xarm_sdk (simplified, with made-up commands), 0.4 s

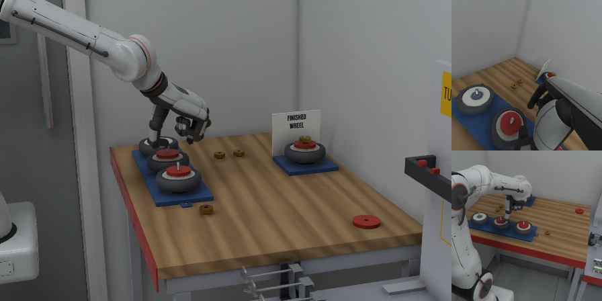R 532 64 82, -5 27 -96, 98 22 1, 29, tips 23 32 156, 23 101 158, 9 64 91, -14 60 81, -31 59 73. Base. Camera 220 -1579 590, 24 92 -30, 97 -26 -2
arm.set_servo_cartesian([532.2, 64.0, 82.1, 179.3, -16.0, 103.0])
arm.set_gripper_position(179)
arm.move_thumb(23.2, 32.0, 156.4)
arm.move_index(23.1, 100.5, 158.4)
arm.move_middle(9.1, 63.5, 90.6)
arm.move_ring(-14.2, 59.5, 80.8)
arm.move_little(-31.5, 59.0, 73.3)
base.move(0.0, 0.0, 0.0)

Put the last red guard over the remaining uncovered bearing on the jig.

arm.set_servo_cartesian([595.5, -15.9, 86.5, 179.6, -16.0, 91.9])
arm.set_gripper_position(188)
arm.move_thumb(23.2, 31.6, 156.0)
arm.move_index(23.1, 101.9, 158.3)
arm.move_middle(9.1, 62.4, 104.2)
arm.move_ring(-14.2, 58.1, 88.8)
arm.move_little(-30.6, 55.8, 80.5)
base.move(0.2, 0.0, 0.0)
